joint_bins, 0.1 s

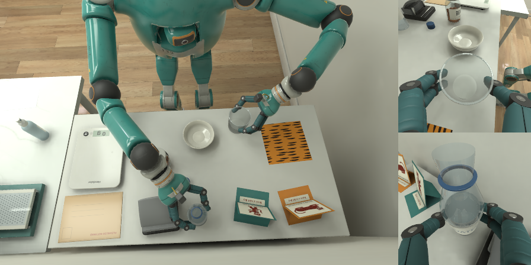R joints 88 20 -27 61 46 -56 85, 760 50 871, 59 53 -61, 67 -74 -1, 48, tips 0 -35 145, 12 29 146, -12 31 146. L joints 36 81 -10 119 -71 56 -134, 452 208 853, 18 -71 -68, -97 -25 0, 65, tips 0 44 145, 12 -38 147, -12 -38 147. Torso joints 381. Camera 807 66 1572, -40 0 -92, 4 100 -2

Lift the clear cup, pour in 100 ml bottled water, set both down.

129 130 128 133 127 124 131 66 128 128 128 128 128 128 128 128 128 129 129 129 128 129 129 129 101 128 128 128 128 128 128 128 128 128 128
